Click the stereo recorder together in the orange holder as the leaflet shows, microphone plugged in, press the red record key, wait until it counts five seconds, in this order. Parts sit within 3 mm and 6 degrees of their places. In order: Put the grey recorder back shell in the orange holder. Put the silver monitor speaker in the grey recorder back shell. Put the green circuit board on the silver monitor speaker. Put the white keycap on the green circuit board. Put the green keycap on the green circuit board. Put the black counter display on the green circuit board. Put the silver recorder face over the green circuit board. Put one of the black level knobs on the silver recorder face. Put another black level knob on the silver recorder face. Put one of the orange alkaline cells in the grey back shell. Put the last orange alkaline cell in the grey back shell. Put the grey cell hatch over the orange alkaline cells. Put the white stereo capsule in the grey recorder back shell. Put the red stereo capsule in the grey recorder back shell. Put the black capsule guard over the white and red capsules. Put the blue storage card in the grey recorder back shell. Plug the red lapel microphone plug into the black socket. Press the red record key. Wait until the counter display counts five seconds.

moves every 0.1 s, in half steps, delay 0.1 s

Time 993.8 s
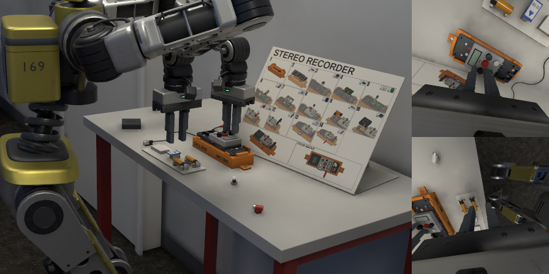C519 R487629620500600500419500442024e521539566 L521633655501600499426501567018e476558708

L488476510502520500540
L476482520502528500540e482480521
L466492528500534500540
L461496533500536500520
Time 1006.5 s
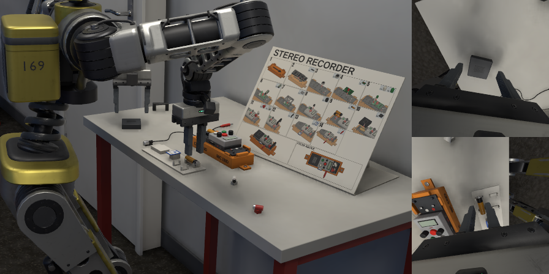C519 R497643632500600500419500442024e523550576 L450640711500600493599500513076e382569733

R498526502
R500516500
R500508500498500500500
hold
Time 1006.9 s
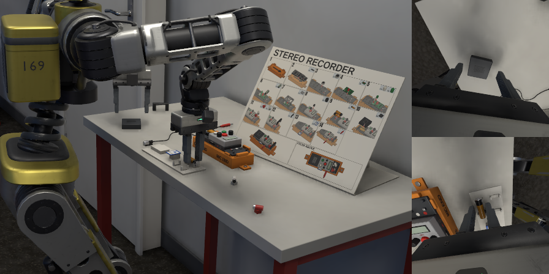C519 R497647632500600500419500442024e523553577 L450640710500600493599500513076e382569733

hold
R500500500500500500483
hold
hold
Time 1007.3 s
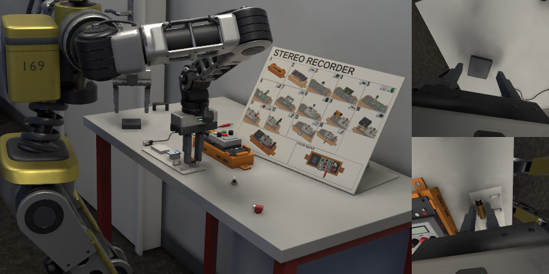C519 R497647632500600499419499442013e523553578 L450640710500600493599500513076e382569733

hold
R500498500
R500488500
R500478500502502500500
R500478500500512500500
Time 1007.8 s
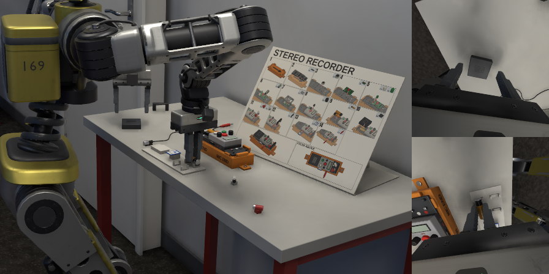C519 R497645632500600499419500442013e523552577 L450640711500600493599500513076e382569733

R500484500500522500500
R502484502500530500500
R502484502500534500500
R501484506500536500500e495484503
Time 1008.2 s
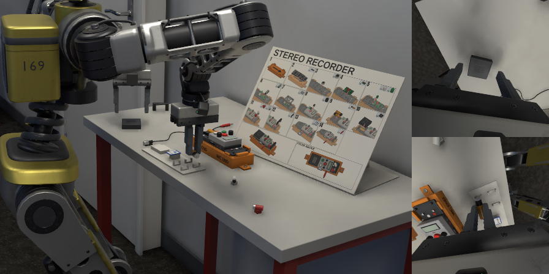C519 R497641632500600500408500461013e523550576 L450640710500600493599500513076e382569733

R502484509500538500500
R504484511500538500500
R502484511500536500500
R502486511500536500500
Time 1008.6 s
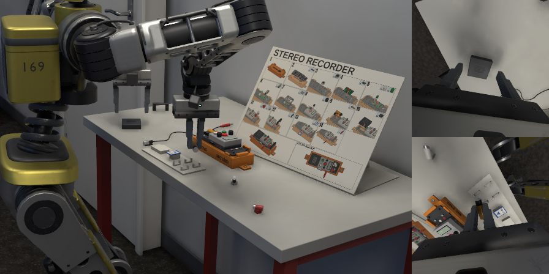C519 R498637634500600500401500485013e522547576 L450640711501600493599500513076e382570733

R504486513500536500500
R504486513500538500500
R504488513500538500500
R504490513500536500500
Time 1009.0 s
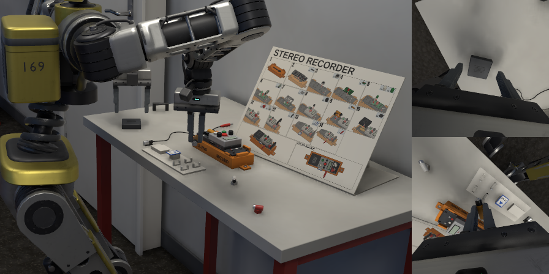C519 R499634637500600500402500517013e522546578 L450640710501600493599500513076e382570733

R506490513500536500500
R505488515500536500500
R503488515500536500500
R503490515500538500500
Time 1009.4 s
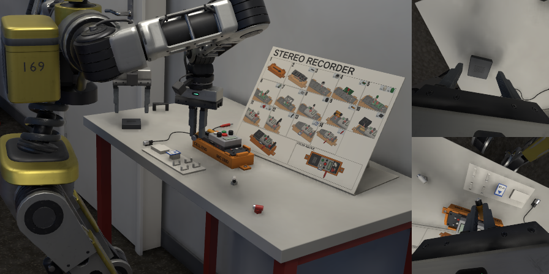C519 R499632640499600500409499541013e521545579 L450640710500600493599500513076e382570733

R505490515500538500500
R505490515500536500500
R505492517500536500500e493488515
R505494517500538500500
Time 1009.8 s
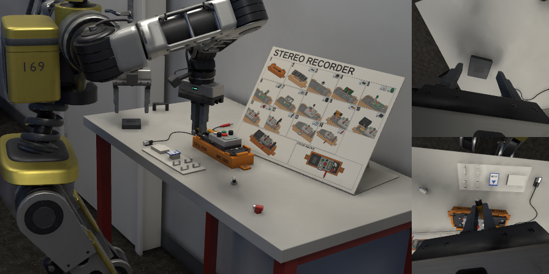C519 R500630644499600500424499565013e520544581 L450640710500600493599500513076e382570733

R505494517500538500500
R503494515500536500500
R505494517500536500500
R505496517500536500500
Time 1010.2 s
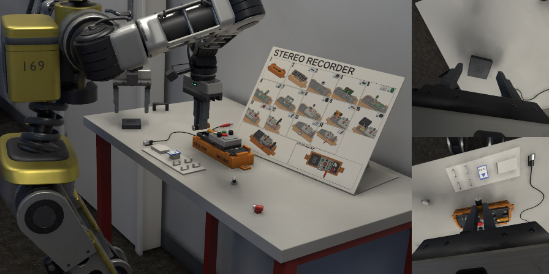C519 R501628647499600500446500584013e519542584 L450640710500600493599500513076e382569733

R505496517500536500500
R507496518500538498500
R507496518500538498500
R505498517500536500500
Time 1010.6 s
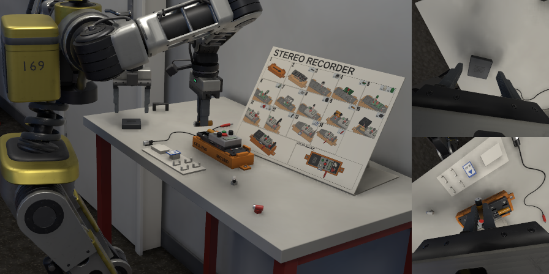C519 R503628652500600500475500597013e517541588 L450640710500600493599500513076e382569733

R505500517500536502500
R505500517500538500500
R505500517500538500500
R505500517500536500500
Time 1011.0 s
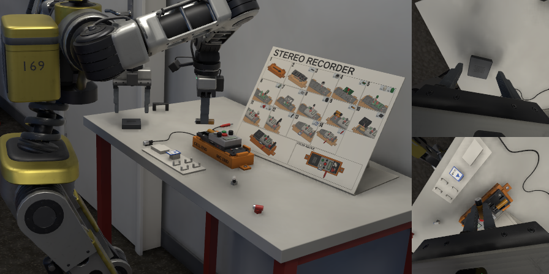C519 R504627655500600500501500600013e516541591 L450640710500600493599500513076e382569733

R505500517500536500500
R505500517500538500500
R506500520500538500500
R504502519500536500500
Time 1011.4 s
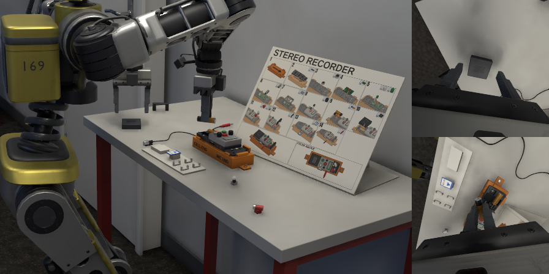C519 R505627660500600500532500595013e514541595 L450640710500600493599500513076e382569733

R505504517500536500500
R505506515500536500500
R505508515500538500500
R504512513500538500500
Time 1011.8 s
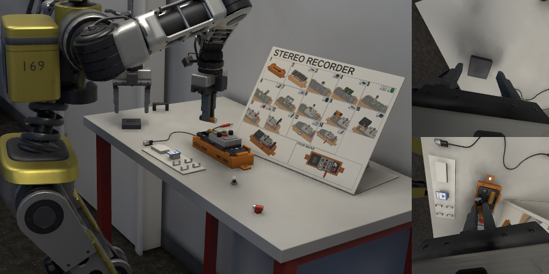C519 R506629663500600500558500582013e512542599 L450640710500600493599500513076e382569733

R502514511500536498500
R501516506500536498500
R501516504500534500500
R500514502502528500500
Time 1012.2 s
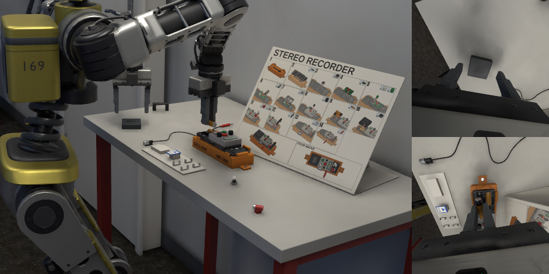C519 R506632665500600500578500563013e511543602 L450640710500600493599500513076e382569733

R500512500502520500500
R500510498500510500500
R500512500
R500510500
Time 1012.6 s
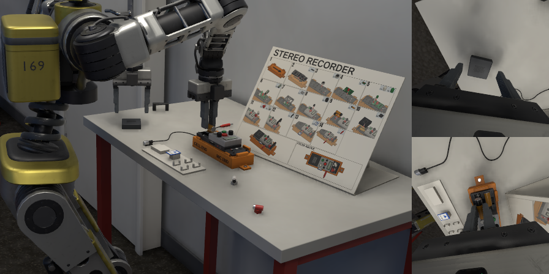C519 R506634665500600500584500555013e511544602 L450640710500600493599500513076e382569733

R500504500
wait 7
R498502502
R498504502
R498510502498500500500
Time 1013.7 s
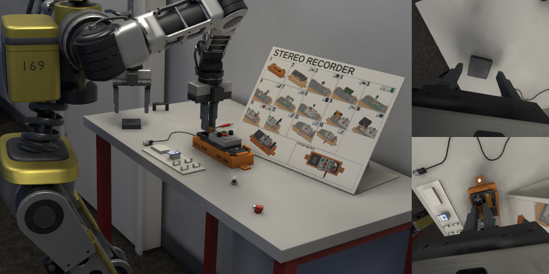C519 R506636665500600500583500555013e511544602 L450640710500600493599500513076e382569733

R498512502 L500502498
R500514502 L499512494
R500512500 L500524488
R500508498 L500530488500502500500
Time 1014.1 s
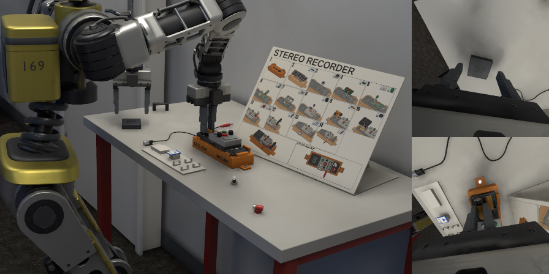C519 R506638665500600500583500555013e510546604 L450642710501600493599500513076e383569734

L500532492
L501526496
L500518498
hold
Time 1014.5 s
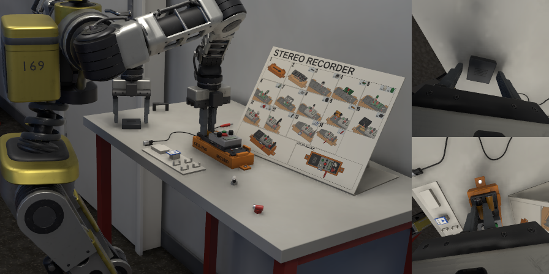C519 R506639665500600500583500555013e510547604 L450648708500600493599501512076e386568735

hold
R500500500500500500510 L500500498500500500470
R500500500500500500505
hold
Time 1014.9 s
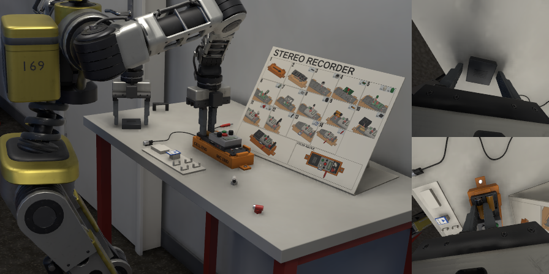C519 R505639665500600499583501555022e510547604 L450649708501600493599500512068e387568735

hold
hold
hold
hold
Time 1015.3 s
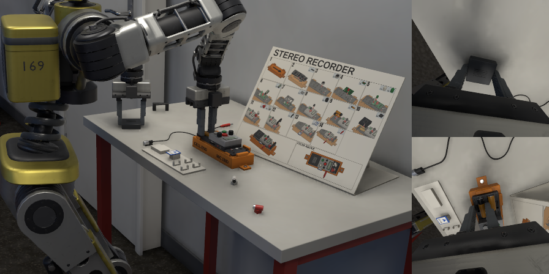C519 R506639665500600499583501555018e510547604 L450649708500600493599500512055e387568735

hold
hold
R504496501
R504492501
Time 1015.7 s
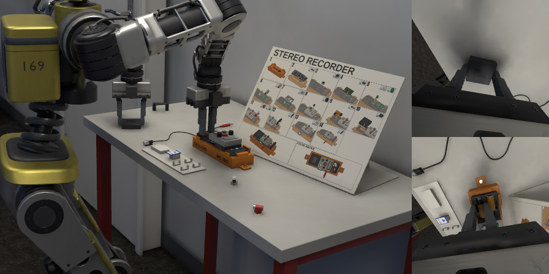C519 R506639665500600499583501555018e510547604 L450649708501600493599500512055e387568735

R504488501
R504488501
hold
hold
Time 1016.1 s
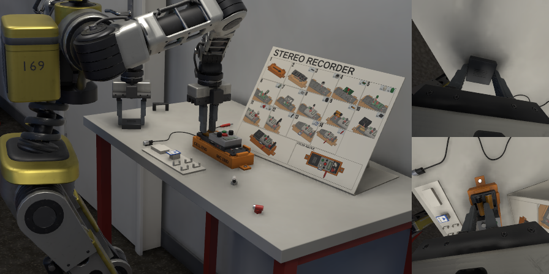C519 R506637665500600500583500555018e510545603 L450649708500600493599500512055e387568735

hold
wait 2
R500484500500494500516 L500488500
R501470494500488500500 L500474500
R508462471500480500500 L505458497500496498500
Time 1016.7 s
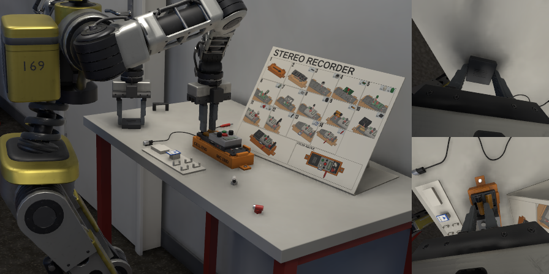C519 R506635665500600500582500557030e510545603 L450648708500600493599501512055e386568735

R515464444500472500500 L516446491500490500500
R523476423500468500500 L542448472500486500500
R526492411500466502500 L568456452500484500500
R529500406500464502500 L581466442500484500500
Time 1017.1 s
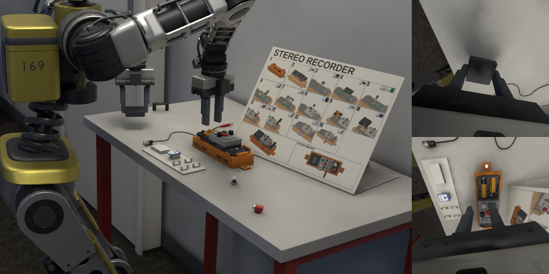C519 R510628652501600500567500574034e516537587 L456636703501600493598500520055e395565738

R529502404500464500500 L583472439500484500500
R527500403500464500500 L585476439498482500500
R527500405498464500500 L585478439498482500500
R527500405498464500500 L585480439500482498500
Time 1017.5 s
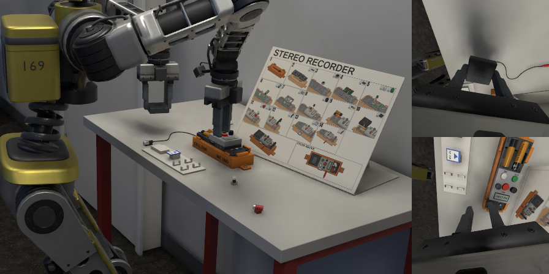C519 R515628633500600501548499588034e519535571 L472631692502600494595500531055e418560741

R526502407500466502500e503512403 L585482439500482498500
R525512415500468502500e505536403 L585486439498484500500
R520528429498470500500e506552418 L587492440498484500500
R513540456498474500500e506546450 L585500439500482498500
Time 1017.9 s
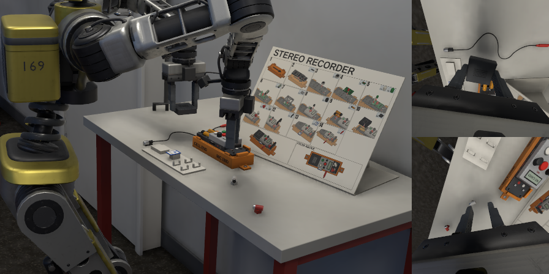C519 R522630611499600500520500598034e521542546 L494627677502600494590501545055e449555732

R506546481500478500500e507542483 L576508444500484498500
R503538494500486500500e507536493 L552522465500488498500
R500524500500492500500e506528501 L525532487500492498500
R498512502e504516503 L507526497
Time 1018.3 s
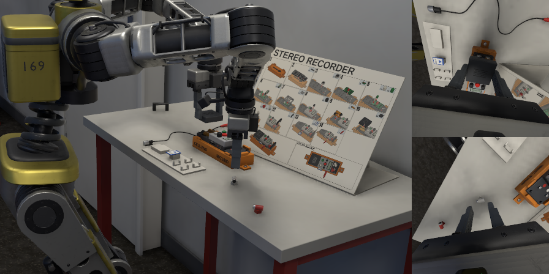C519 R523638607499600500506500600034e522548543 L507629667503600495584500554055e461556724

L502514500
L500506502500500500500
hold
hold
